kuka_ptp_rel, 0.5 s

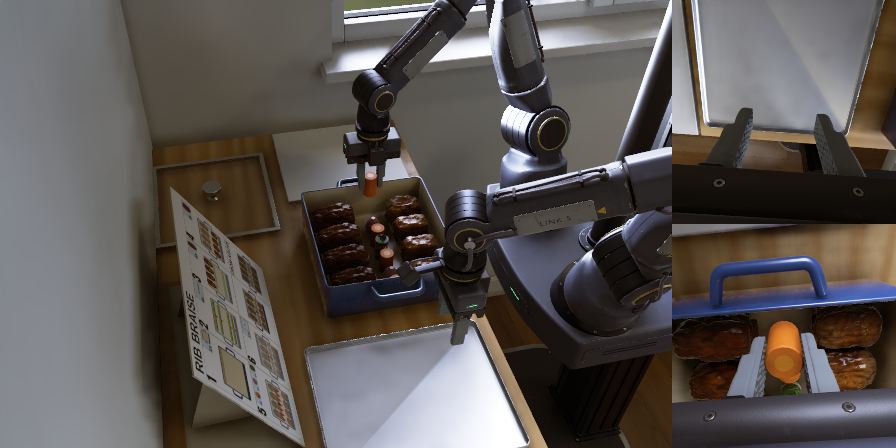R joints -9 19 -7 112 -22 52 107, 407 -225 982, 0 0 -100, -100 1 0, 28. L joints 7 10 16 108 -25 67 19, 392 228 1053, 0 0 -100, -1 -100 0, 53. Torso joints 537. Base. Camera 729 889 1946, -16 -71 -68, -98 22 0

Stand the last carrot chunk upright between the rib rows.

R: PTP_REL {A1 2.18, A2 9.53, A3 -2.61, A4 3.18, A5 -2.50, A6 -13.33, A7 1.60}
R: GRIP(23.3)
L: PTP_REL {A1 0.00, A2 -0.08, A3 0.01, A4 0.09, A5 0.01, A6 -0.03, A7 0.00}
